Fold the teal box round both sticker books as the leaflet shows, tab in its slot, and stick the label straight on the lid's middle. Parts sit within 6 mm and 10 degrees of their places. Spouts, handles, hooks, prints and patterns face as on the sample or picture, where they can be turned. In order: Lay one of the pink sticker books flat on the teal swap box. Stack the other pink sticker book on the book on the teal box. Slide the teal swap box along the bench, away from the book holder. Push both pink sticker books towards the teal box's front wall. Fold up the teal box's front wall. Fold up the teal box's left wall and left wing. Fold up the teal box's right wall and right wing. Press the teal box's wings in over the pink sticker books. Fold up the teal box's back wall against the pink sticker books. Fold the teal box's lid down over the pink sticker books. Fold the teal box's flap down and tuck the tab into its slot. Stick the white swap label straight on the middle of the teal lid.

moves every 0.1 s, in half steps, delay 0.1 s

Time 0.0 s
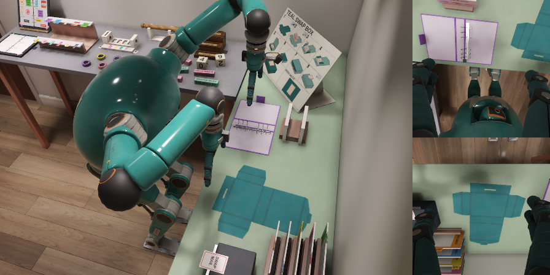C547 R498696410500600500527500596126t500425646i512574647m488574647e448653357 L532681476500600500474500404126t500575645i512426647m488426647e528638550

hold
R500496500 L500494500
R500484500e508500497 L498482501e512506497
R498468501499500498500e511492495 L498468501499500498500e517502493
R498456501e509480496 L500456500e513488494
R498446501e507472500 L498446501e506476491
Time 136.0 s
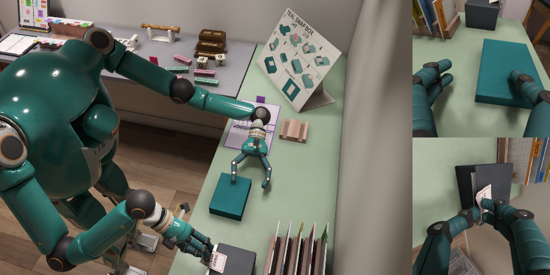C547 R490719349562576479571435475000t500492645i512507646m488507646e394720353 L526732417475540412403497526086t500552646i512450647m488449647e470696493

R492446503
R495466511t500502499
R504486522
R517502545
R527506568498502500500
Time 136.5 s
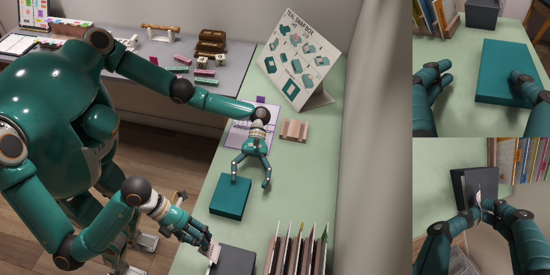C547 R489709353562576479571435475000t500492645i512507646m488506646e400717352 L526732417475540412403497526086t500552646i512450647m488449647e470696493

R533508585
R534510593m500498499
R534512597
R536512597e539494550
R536512595e537492551
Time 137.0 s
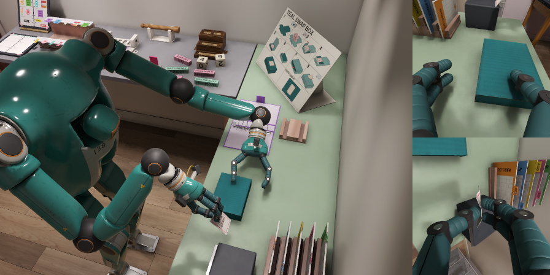C547 R498712376561576478572435475000t500492645i512507646m488506646e410717364 L526732417475540412403497526086t500552646i512450647m488449647e470696493

R533514589e532492553
R528514580e525494550
R525518572500500498500e519494544
R525524566e514496541
R524522562
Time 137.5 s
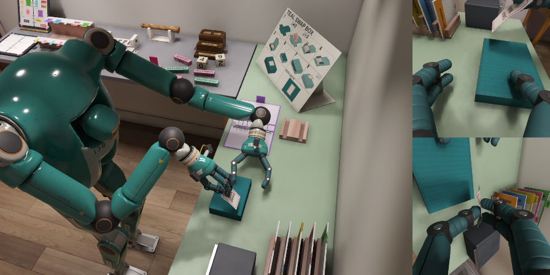C547 R507717398561576478571435475000t500492645i512507646m488506646e418715377 L526733417475540412403497526086t500552646i512450647m488449647e470696493

R519522552
R514520539
R508512521
hold
hold
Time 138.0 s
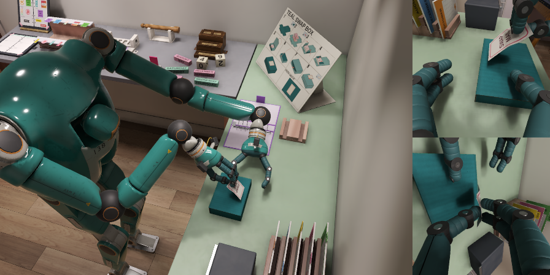C547 R511721409561576478571435474000t500492645i512507646m488506646e421713385 L526732417475540412403497526086t500552646i512450647m488449647e470696493

hold
R498508500502500498500
R498518502
R496522502502500498500
R492522503
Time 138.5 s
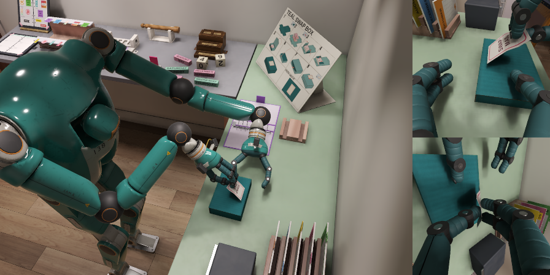C547 R510724409562575478570434474000t500492645i512507646m488506646e420715385 L526732417475540412403497526086t500552646i512450647m488449647e470696493

R488520503
R482520506
R482522506 L506500497500496500500
R484524506 L513500493500492500500
R488524505 L521498486500488500500
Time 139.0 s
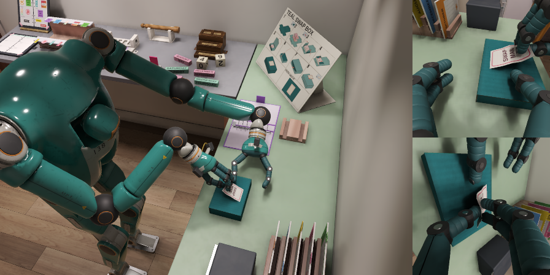C547 R507729410563575479570434474000t500492645i512507646m488506646e415718385 L527732417477540411403497524086t500552646i512450647m488449647e470696493

R492518503 L522498484500486500500
R494512503 L515500490500490500500
hold
L502500500
hold
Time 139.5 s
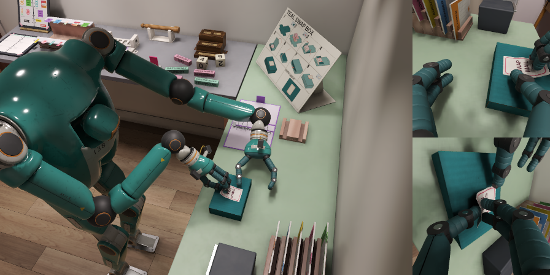C547 R505733411563575478570434474000t500492645i512507646m488506646e413720385 L531732414484540410401497516086t500552646i512450647m488449647e470696492

hold
L494500484
L491502469
L490504463502498500500
L493504469
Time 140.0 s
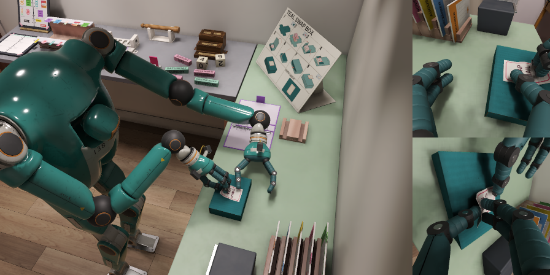C547 R505733411563575479570434474000t500492645i512507646m488506646e413720385 L530732410484540410401497516086t500552646i512450647m488449647e470695490

R500500500 L494510482500496500500
L497518494
L498522500500496500500
L500520500500496500500
L498522500t500499500
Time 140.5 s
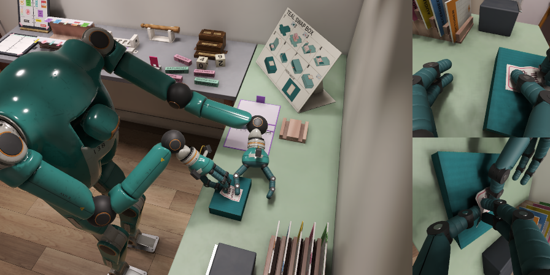C547 R505733411563575479570434474000t500492645i512507646m488506646e413720385 L529735407487540409401496513086t500553645i512450647m488449647e469697488

L498520500502498498500t500498500
hold
hold
R502496500t500501500i500499500 Lt500498501
Ri500499500m500499500
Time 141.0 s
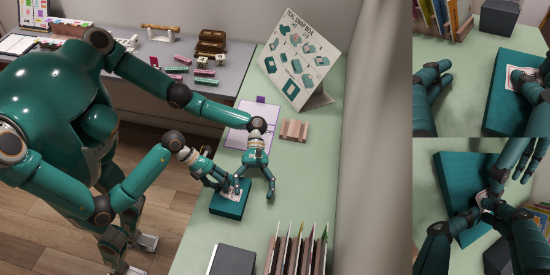C547 R505733411563575479570434474000t500492645i512507646m488506646e412720385 L529735407487539409401494512086t500553645i512450647m488449647e468697488

R502494500t500499500i500501500m500501500
R502494500 Lt500498501
R502494500t500498500i500502500m500502500
R500494500t500500499i500501500m500501500 Lt500497501
R494492503t500496500i500505500m500505500
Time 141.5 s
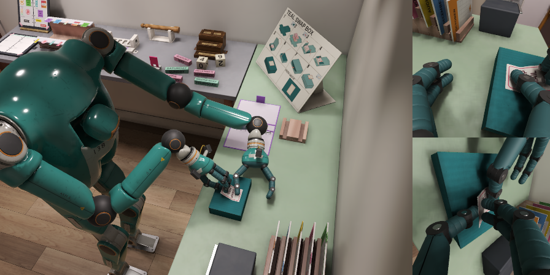C547 R505732411563575479570434474001t500490645i512508646m488508646e413720385 L529735407486539409401494512086t500553645i512450647m488449647e468697488

R484490506t500496499i500504500
R475490509t500490499i500509500m500509500
R471492511t500494499i500504500m500505500
R471494513t500492499i500506500m500506500 Lt500493501
R473494511 Lt500492500
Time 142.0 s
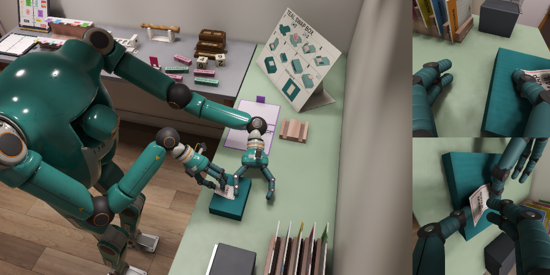C547 R500731412563575478570433474019t500480645i512516646m488515646e411721385 L529735406487539409401494512088t500555646i512450647m488449647e468697487

R484496506 L500516502
Lt500493500
R502502498500500500500 Lt500493500
R502502498t500501500 Lt500492500
Rt500502500
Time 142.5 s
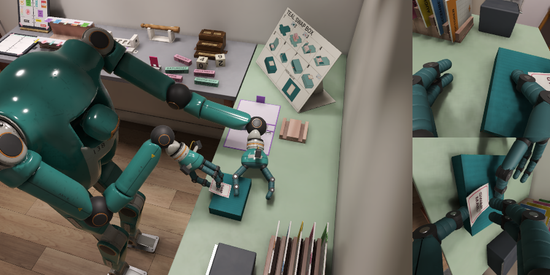C547 R497730413563575479570433474026t500476645i512519646m488518646e409722386 L528735406487539409401494512087t500554645i512450647m488449647e468698488

Rt500503501
Lt500492501
Rt500502501 Lt500491501
hold
Rt500501500
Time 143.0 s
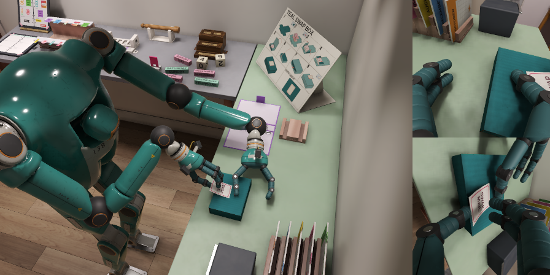C547 R497730414563575479570433474023t500479646i512519646m488518646e409723386 L528735406487539409401494512087t500553645i512450647m488449647e468698488

Ri500498500m500498500 L504514502
R502502500t500504499 L504506504503502494500
R502504500 L504496504t500490501
R502504500t500504499i500498500e501498494 L506488503501504494500t500491500
R502504500m500499500 L504482502
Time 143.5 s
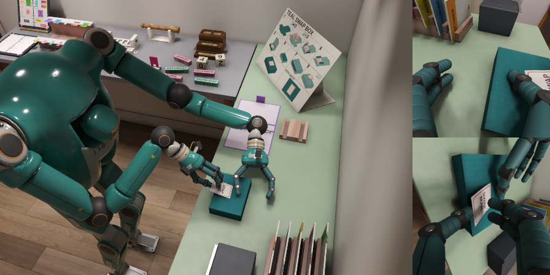C547 R497731413563575479570433474018t500482645i512517646m488517646e409723386 L528735407486540410401495513080t500546646i512450647m488449647e468698488

R500502500t500502500i500498500m500498500 L502484500t500503500
Lt500507500
Rt500502500 L500502502500502500500t500507500
Ri500498500m500498500
Rt500502500
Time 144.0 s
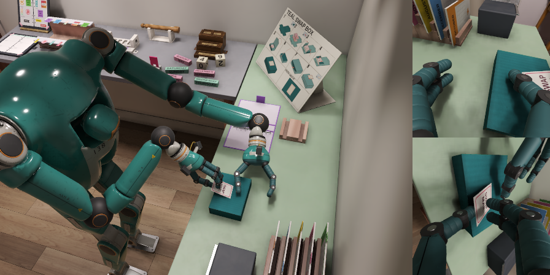C547 R498731414563575479570433474013t500485645i512515646m488515646e409722385 L529732407485540410401497515084t500550646i512450647m488449647e469696488

hold
Rt500502500i500498500m500498500
Rt500498501i500501500m500500501 Lt500501500
R500504500i500501500
Rt500497501m500501500
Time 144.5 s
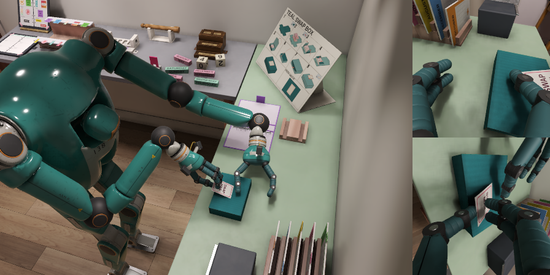C547 R498731414563575479570433474010t500486645i512514646m488513647e409722385 L529732407485540410401497515085t500551646i512450647m488449647e469696488

hold
hold
hold
hold
Rt500501500i500496500m500495500
hold
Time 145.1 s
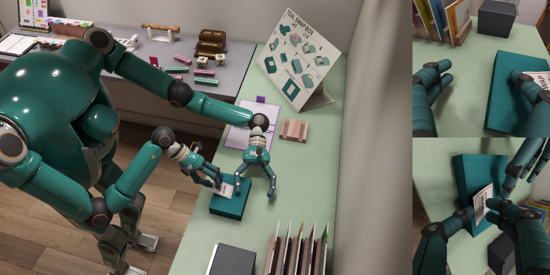C547 R498731414563575479570433474013t500484646i512514646m488514646e409722385 L529732407485540410401497515085t500552646i512450647m488449647e469696488

Ri500495500
Ri500495500m500495500
Ri500495500m500495500
Ri500495500m500495500
Rt500503499i500499499m500499499
